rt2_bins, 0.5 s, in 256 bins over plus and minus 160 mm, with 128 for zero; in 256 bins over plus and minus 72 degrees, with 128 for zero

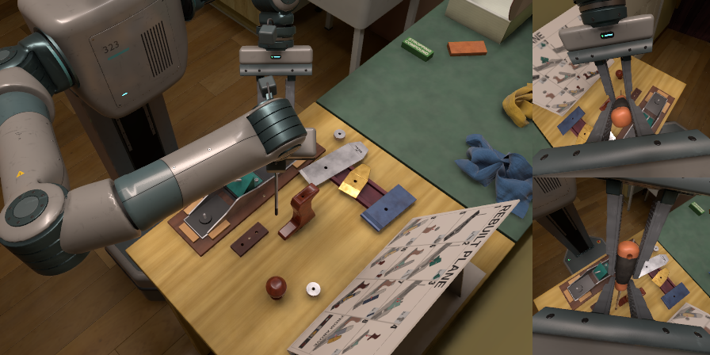R 519 32 214, -32 32 -89, 70 71 0, 28. L 499 52 247, 40 -41 -82, -71 -70 0, 35. Base. Camera 906 -346 959, -41 37 -83, 70 71 -3

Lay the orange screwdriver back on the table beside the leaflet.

0 128 127 128 128 128 128 254 128 128 128 128 128 129 143 128 128 128
